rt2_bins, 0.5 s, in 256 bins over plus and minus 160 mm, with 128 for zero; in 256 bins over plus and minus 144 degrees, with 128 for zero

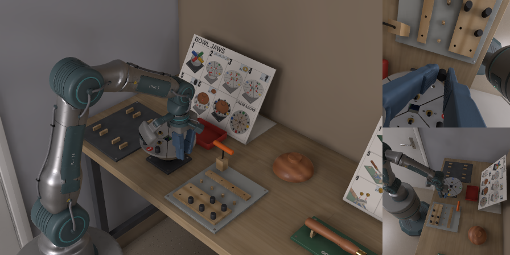R 366 -314 115, 0 -2 -100, -75 67 -1, 16. Base. Camera -977 -443 1202, 81 6 -59, 6 -100 -1

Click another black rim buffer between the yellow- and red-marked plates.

0 151 146 132 128 128 128 255 128 128 128
